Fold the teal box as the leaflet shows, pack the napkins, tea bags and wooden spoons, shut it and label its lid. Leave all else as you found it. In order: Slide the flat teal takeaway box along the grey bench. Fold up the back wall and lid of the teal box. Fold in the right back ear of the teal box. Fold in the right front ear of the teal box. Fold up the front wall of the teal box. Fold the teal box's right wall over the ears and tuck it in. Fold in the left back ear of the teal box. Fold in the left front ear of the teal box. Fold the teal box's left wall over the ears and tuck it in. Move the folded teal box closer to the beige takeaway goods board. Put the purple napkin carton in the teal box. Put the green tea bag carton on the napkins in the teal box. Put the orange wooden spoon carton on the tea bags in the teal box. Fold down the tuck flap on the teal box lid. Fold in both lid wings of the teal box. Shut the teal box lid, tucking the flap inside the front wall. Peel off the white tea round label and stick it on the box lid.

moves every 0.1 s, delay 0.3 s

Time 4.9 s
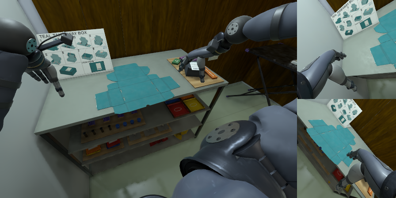C544 R550572368500600500435500576096t515488623i521606624m504606625r487607622l472604602e601496285 L417567341500600500565500424096t515512623i521394624m504394625r487393622l472396602e408567262 E460544

hold
E510503
E535509
E568517
E598525
E614529
E613529
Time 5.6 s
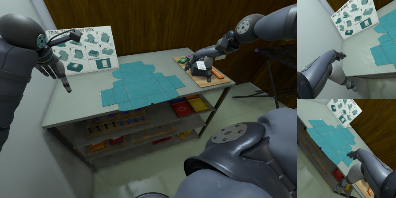C545 R561571364500600500441500581096t515488623i521606624m504606625r487607622l472604602e605496277 L426567347500600500559500419096t515512623i521394624m504394625r487393622l472396602e411567270 E464545

E593523
E560515
hold
hold
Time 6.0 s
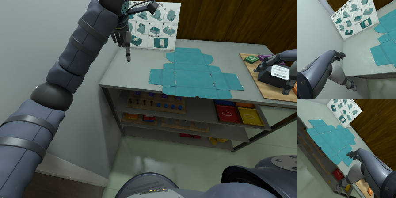C552 R615569325500600500485500599096t515488623i521606624m504606625r487607622l472604602e615493227 L487564371500600500515500401096t515512623i521394624m504394625r487393622l472396602e439564309 E491552

hold
hold
hold
hold
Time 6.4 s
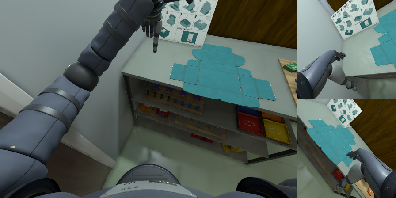C554 R628568307500600500500500600096t515488623i521606624m504606625r487607622l472604602e613493210 L508564372500600500500500400096t515512623i521394624m504394625r487393622l472396602e451564318 E500554

hold
R500497500e500497500 L500497500e500497500
R500491500e500491500 L500491500e500491500
R500484500e500484500 L500484500e500485500
R499479499e500480500 L499479499e500480500
R499475499e499478499 L499475499e500476500
R500474500e499478499 L500474500e501475501
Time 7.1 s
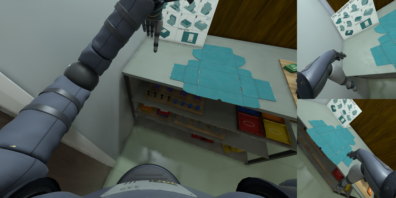C554 R628568307500600500500500600096t515488623i521606624m504606625r487607622l472604602e613493210 L509564372500600500500500400096t515512623i521394624m504394625r487393622l472396602e451563318 E500554

R500477500e499479500 L500477500e501478500
R500480500e500480500 L500480500e500480500
R500480500e500480500 L500481500e500480500
R500480500e500480500 L500480500e500480500
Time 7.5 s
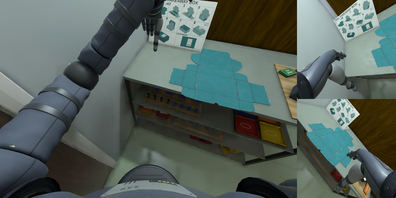C554 R628567307500600500500500600096t515488623i521606624m504606625r487607622l472604602e613492210 L509562372500600500500500400096t515512623i521394624m504394625r487393622l472396602e451562319 E500554

R500480500e500480500 L500480500e500480500
R500480500e500480500 L500480500e500481500
R500480500e500480500 L500480500e500481500
R500481500e500480500 L500481500e500481500
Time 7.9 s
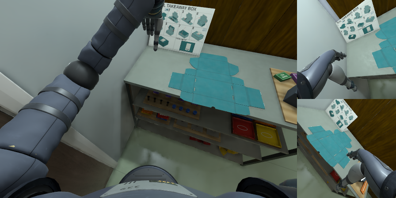C554 R628566307500600500500500600096t515488623i521606624m504606625r487607622l472604602e613492210 L509562372500600500500500400096t515512623i521394624m504394625r487393622l472396602e451562319 E500554

R500481500e501481500 L499481500e500481500
R499481500e501481500 L499481500e499481500
R499484500e501481501 L500484500e499483500
R500489500e501484501 L500489499e499488499
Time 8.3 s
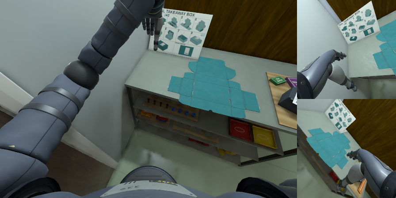C554 R628566307500600500500500600096t515488623i521606624m504606625r487607622l472604602e613492210 L509562372500600500500500400096t515512623i521394624m504394625r487393622l472396602e452562319 E500554

Le499496499
hold
L500500501
hold
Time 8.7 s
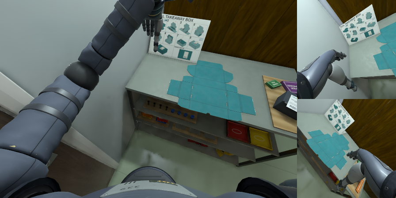C554 R628568307500600500500500600096t515488623i521606624m504606625r487607622l472604602e613493210 L509563372500600500500500400096t515512623i521394624m504394625r487393622l472396602e451563319 E500554

hold
B500500499
B500500495
B500500486
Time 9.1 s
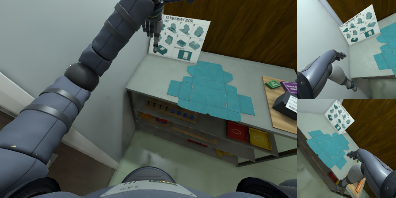C554 R628568307500600500500500600096t515488623i521606624m504606625r487607622l472604602e613493210 L509564373500600500500500400096t515512623i521394624m504394625r487393622l472396602e451564318 E500554

B500500476
R501500498 L502499499 B500500467
B500500459
B500500451
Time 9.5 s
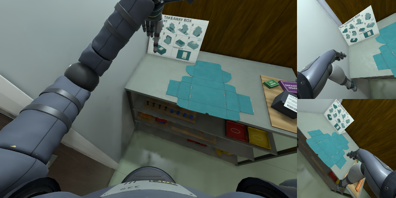C554 R628568307500600500500500600096t515488623i521606624m504606625r487607622l472604602e614493210 L509564372500600500500500400096t515512623i521394624m504394625r487393622l472396602e452564318 E500554

B500500444
R500499499 L501500500 B500500438
B500500433
R501500499 B500500428
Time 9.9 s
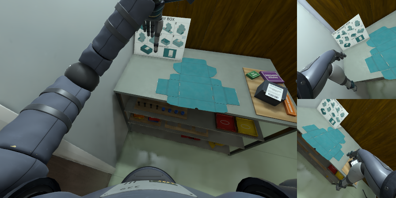C554 R628568307500600500500500600096t515488623i521606624m504606625r487607622l472604602e613493210 L509564372500600500500500400096t515512623i521394624m504394625r487393622l472396602e452564318 E500554

B500500424
B500500421
B500500420
B500500420
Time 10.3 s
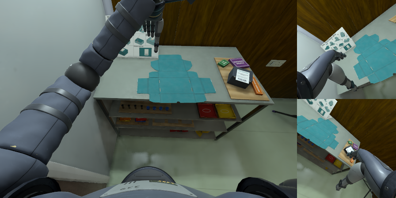C554 R628568306500600500500500600096t515488623i521606624m504606625r487607622l472604602e613493210 L509564373500600500500500400096t515512623i521394624m504394625r487393622l472396602e452564318 E500554

B500500421
B500500422
B500500425
B500500429
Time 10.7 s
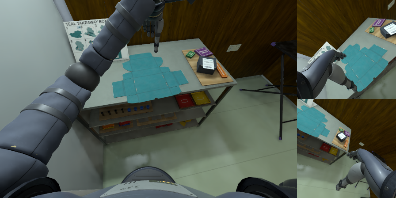C554 R628568306500600500500500600096t515488623i521606624m504606625r487607622l472604602e613493210 L509564373500600500500500400096t515512623i521394624m504394625r487393622l472396602e452564318 E500554

B500500434
B500500440
B500500447
B500500455
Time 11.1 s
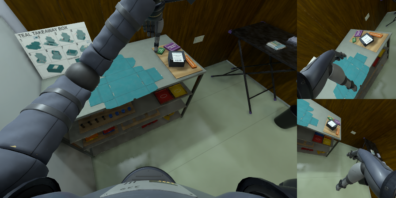C554 R628568307500600500500500600096t515488623i521606624m504606625r487607622l472604602e613493210 L509564373500600500500500400096t515512623i521394624m504394625r487393622l472396602e452564318 E500554

L498500500 B500500462
B500500471
R498499501 B500500480
B500500489
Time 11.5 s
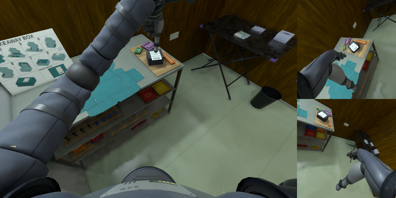C554 R628568307500600500500500600096t515488623i521606624m504606625r487607622l472604602e613493210 L509564373500600500500500400096t515512623i521394624m504394625r487393622l472396602e452564318 E500554

L498500500 B503500496
R499500501 B512500500
B525500501
B538500501
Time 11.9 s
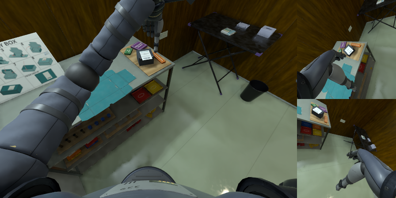C554 R628568307500600500500500600096t515488623i521606624m504606625r487607622l472604602e613493210 L509564373500600500500500400096t515512623i521394624m504394625r487393622l472396602e451564318 E500554

B549500500
B557500500
B560500500
B560500499
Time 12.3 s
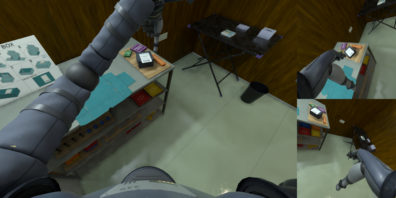C554 R628568307500600501500499600096t515488623i521606624m504606625r487607622l472604602e613493212 L509563373500600501500501400096t515512623i521394624m504394625r487393622l472396602e451564320 E500554

B556500499
B548500499
B538500500
B526500500
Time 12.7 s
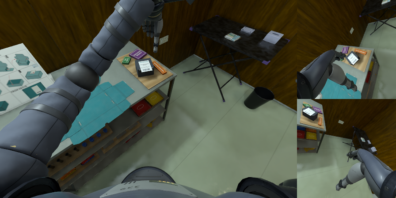C554 R628568307500600500500500600096t515488623i521606624m504606625r487607622l472604602e613492210 L509564372500600500500500400096t515512623i521394624m504394625r487393622l472396602e451564318 E500554

B512500500
B502500505
B499500515
B499500528
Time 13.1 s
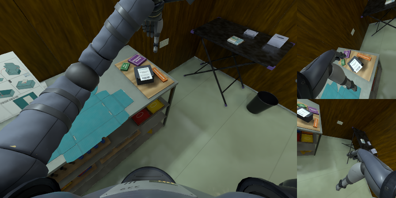C554 R628569307500600500500500600096t515488623i521606624m504606625r487607622l472604602e613492209 L509564372500600499500499400096t515512623i521394624m504394625r487393622l472396602e451564317 E500554

R498500503 L497501502 B500500539
B500500550
B500500559
B500500566
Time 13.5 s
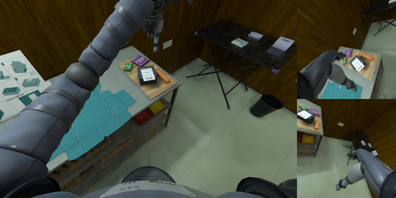C554 R628568307500600500500500600096t515488623i521606624m504606625r487607622l472604602e613493211 L509563373500600500500500400096t515512623i521394624m504394625r487393622l472396602e451564320 E500554

R499499499 B500500571
L499499500 B500500574
R499500501 B500500576
L499501501 B500500575
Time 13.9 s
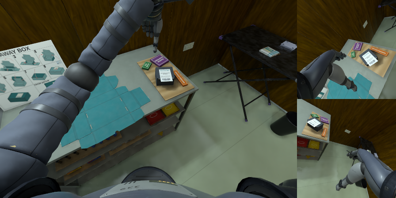C554 R628568307500600500500500600096t515488623i521606624m504606625r487607622l472604602e613492210 L508564372500600500500500400096t515512623i521394624m504394625r487393622l472396602e451564318 E500554

B500500572
B500500567
B500500561
R501500499 B500500553
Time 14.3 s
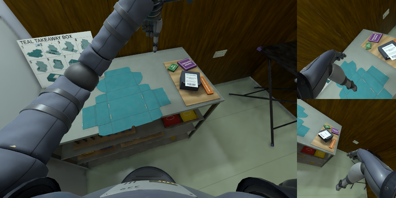C554 R627568307500600500500500600096t515488623i521606624m504606625r487607622l472604602e613492211 L508564372500600500500500400096t515512623i521394624m504394625r487393622l472396602e451564318 E500554

B500500543
R501500499 L501499499 B500500531
L502499499 B500500519
R501500498 B500500508
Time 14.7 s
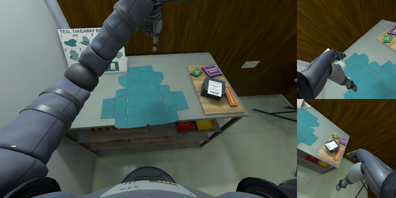C554 R628568307500600500500500600096t515488623i521606624m504606625r487607622l472604602e613492211 L508564372500600500500500400096t515512623i521394624m504394625r487393622l472396602e451564318 E500554

hold
R501500499
L501500500
L500500500
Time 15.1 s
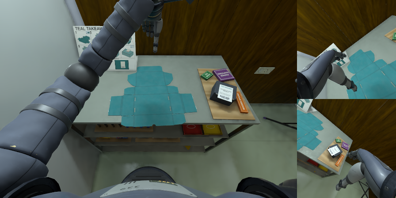C554 R628568307500600500500500600096t515488623i521606624m504606625r487607622l472604602e613492211 L509564372500600500500500400096t515512623i521394624m504394625r487393622l472396602e451564318 E500554

hold
hold
hold
hold
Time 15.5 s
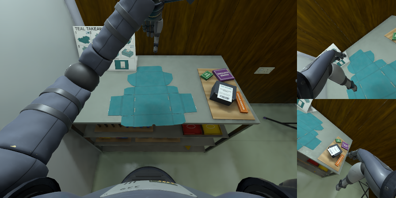C554 R628568307500600500500500600096t515488623i521606624m504606625r487607622l472604602e613492210 L509564372500600500500500400096t515512623i521394624m504394625r487393622l472396602e451564318 E500554

R499501502501499500500
R497502506502498501500
R496503511504498502500
R495504516506497503500e510507507
R493505520507496504500e513509509
R491506524508495504500e516514511
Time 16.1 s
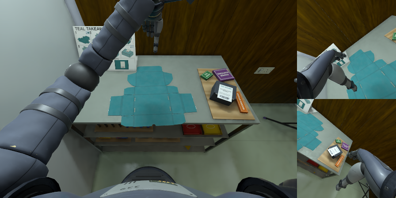C554 R627569308499600501498499600096t515488623i521606624m504606625r487607622l472604602e614493211 L509564372500600500500500400096t515512623i521394624m504394625r487393622l472396602e451564318 E500554

R490506527510495505500e518518512
R490507530512496505500e520521513
R490508532513497506500e521524515
R489510534513498506500e522528517
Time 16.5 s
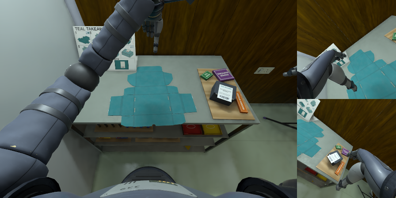C554 R624571317494599511493488599096t515488623i521606624m504606625r487607622l472604602e620498215 L509564372500600500500500400096t515512623i521394624m504394625r487393622l472396602e451564318 E500554

R489511535513499506500e522533519
R490512536514501506500e521536520
R492515537513503507500e520540521
R492518536512505507500e518545523
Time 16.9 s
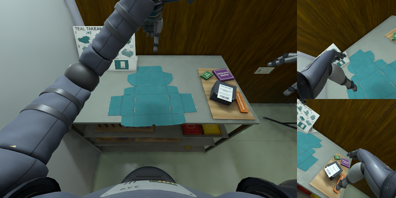C554 R619574332484594529490469595096t515488623i521606624m504606625r487607622l472604602e629508222 L509564372500600500500500400096t515512623i521394624m504394625r487393622l472396602e451564318 E500554

R493523535510507506500e515547523
R493527533508509506500e511549524
R493534530505511506500e508552522
R491539526501511506500
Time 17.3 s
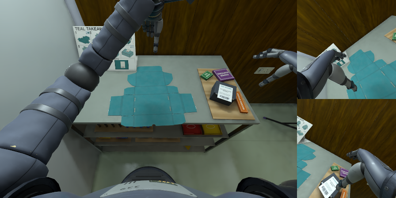C554 R615581349476585547497451587096t515488623i521606624m504606625r487607622l472604602e638526231 L509564372500600500500500400096t515512623i521394624m504394625r487393622l472396602e451564318 E500554

R488545522497511505500
R485552518494511504500
R481555514491511503500e489555522
R476555509489509502500e484555520
